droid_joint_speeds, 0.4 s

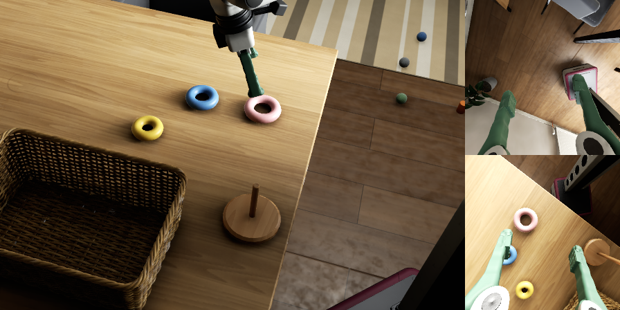R joints -7 54 105 65 -106 36, 251 -454 167, -29 14 -95, 42 91 1, 100. L joints 46 40 46 -147 99 166, 532 383 241, 0 0 -100, 0 -100 0, 100. Torso joints 878. Camera 720 245 871, -35 -56 -75, -88 48 5

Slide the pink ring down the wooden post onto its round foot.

[-0.08, 0.00, -0.66, 0.21, 0.12, -0.10, 0.00, 0.00, 0.00, -0.01, 0.00, 0.00, 0.00, 0.00, 0.000]
